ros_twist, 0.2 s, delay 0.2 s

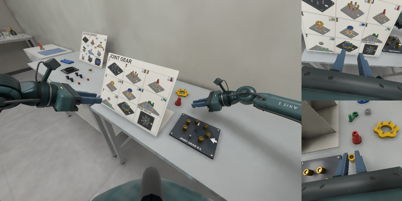R 547 -231 915, 44 67 -60, 84 -54 1, 17. L 430 208 1044, 61 -55 -57, -67 -74 0, 32. Base. Camera 114 1 1296, 77 0 -64, 1 -100 0

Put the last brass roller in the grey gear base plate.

right_twist: {linear: {x: -0.186, y: 0.068, z: 0.056}, angular: {x: -0.01, y: -0.01, z: 0.06}}
right_gripper: {position: 0.000}
left_twist: {linear: {x: 0.000, y: 0.000, z: 0.000}, angular: {x: 0.00, y: 0.00, z: 0.00}}
left_gripper: {position: 0.032}
cmd_vel: {linear: {x: 0.000, y: 0.000}, angular: {z: 0.00}}
